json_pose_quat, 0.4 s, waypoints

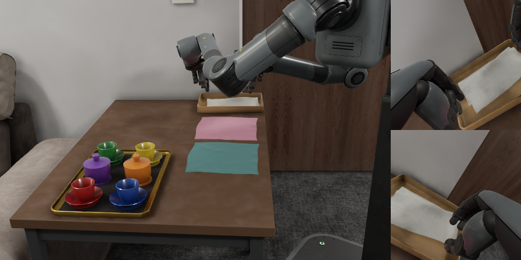R 466 -98 96, 15 2 -99, 51 -86 6, 26, tips 17 25 123, 25 68 125, 6 68 125, -13 40 67. L 607 3 94, -8 -12 -99, -51 86 -7, 0, tips 23 -44 88, 24 -56 126, 6 -44 81, -13 -40 67. Base. Camera -338 1290 584, 57 -73 -38, -80 -60 -4
{"right": {"position": [0.466, -0.098, 0.096], "rotation": [0.011, 0.961, 0.265, 0.076], "gripper": 0.026, "thumb": [0.017, 0.025, 0.123], "index": [0.025, 0.068, 0.125], "middle": [0.006, 0.068, 0.125], "ring": [-0.013, 0.040, 0.067]}, "left": {"position": [0.607, 0.003, 0.094], "rotation": [0.053, 0.262, -0.962, 0.050], "gripper": 0.000, "thumb": [0.023, -0.044, 0.088], "index": [0.024, -0.056, 0.126], "middle": [0.006, -0.044, 0.081], "ring": [-0.013, -0.040, 0.067]}, "base": [0.000, 0.000, 0.000]}

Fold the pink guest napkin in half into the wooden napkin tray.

{"right": {"middle": [0.006, 0.069, 0.125]}, "left": {"gripper": 0.096, "thumb": [0.017, 0.011, 0.122], "index": [0.029, -0.106, 0.124], "middle": [0.006, -0.102, 0.125]}}
